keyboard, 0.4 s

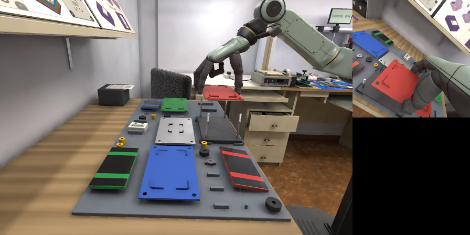R 142 143 643, 0 100 1, -100 0 1, 102, tips 20 -3 149, 31 118 150, 8 119 150, -14 52 68. Base. Camera 281, 1 36 93, 100 -3 0

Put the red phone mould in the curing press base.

> a1 f17 s32 x15
